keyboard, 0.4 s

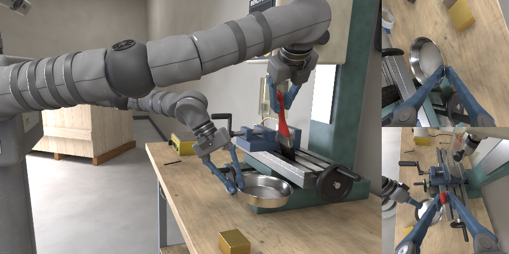R 234 92 722, 9 74 67, 92 -32 22, 13. L 132 318 718, 52 84 -19, -79 55 29, 4. Camera 418, 0 21 98, 100 -1 0

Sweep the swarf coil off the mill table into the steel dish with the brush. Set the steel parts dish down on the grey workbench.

R> d2 r1 s12 k1 x13 L> a66 f17 s3 q6 x4
